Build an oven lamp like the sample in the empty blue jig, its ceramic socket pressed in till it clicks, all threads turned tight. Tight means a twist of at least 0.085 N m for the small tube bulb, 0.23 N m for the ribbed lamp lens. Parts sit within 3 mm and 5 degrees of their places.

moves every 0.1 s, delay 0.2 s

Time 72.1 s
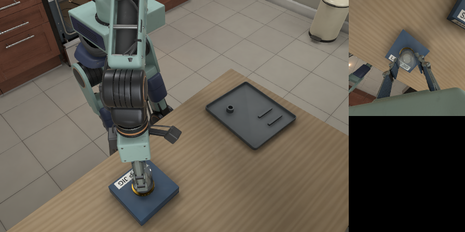C548 R481656341501600500491500400051e481544419

R499498500500555500500
R499498500499555500500
R500498500500555500500
R500498499500553500500
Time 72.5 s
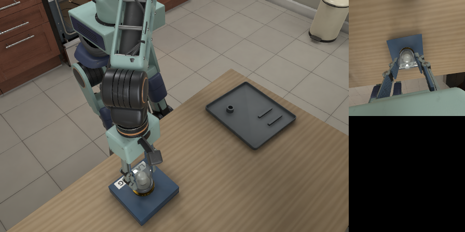C548 R482656342500600500421500439051e488547420

R500498499500542500500
R499498499500530500500
R499498499500516500500
hold
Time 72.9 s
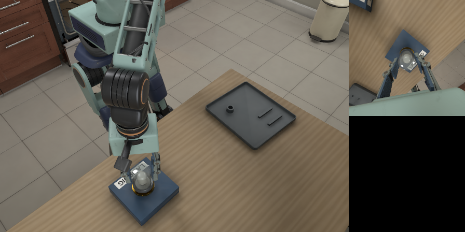C548 R482656342500600500400500499051e493550420

hold
R500500500500500500500
hold
hold
hold
